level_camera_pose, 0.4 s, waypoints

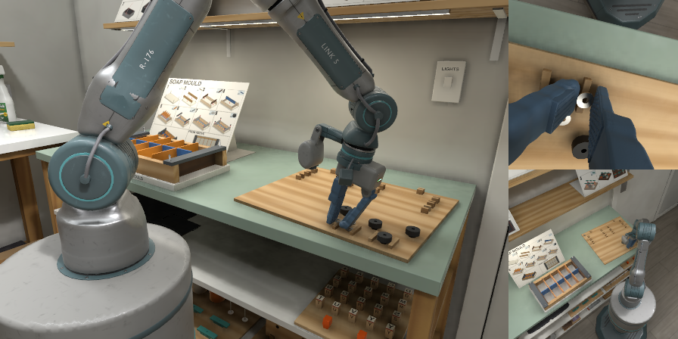R 178 334 709, -17 97 15, -73 -23 64, 17. Base. Camera 359, 0 30 95, 100 -1 0
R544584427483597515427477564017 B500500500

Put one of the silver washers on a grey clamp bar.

R544579427483597515427477564013
